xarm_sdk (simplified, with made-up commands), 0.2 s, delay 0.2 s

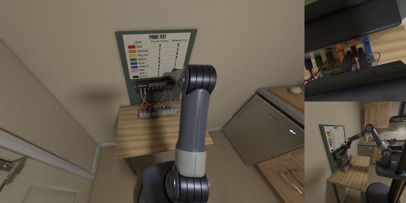R 678 -94 1068, 44 0 -90, 1 -100 0, 18. Base. Head -8 45. Camera 22 142 1609, 70 -10 -71, -14 -99 0
arm.set_servo_cartesian([677.7, -94.4, 1067.8, -179.9, -25.9, 0.3])
arm.set_gripper_position(137)
base.move(0.0, 0.0, 0.0)
head.move(-7.9, 45.0)

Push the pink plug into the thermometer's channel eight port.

arm.set_servo_cartesian([620.5, -75.5, 1117.2, -179.9, -21.3, 0.3])
head.move(-7.9, 45.1)
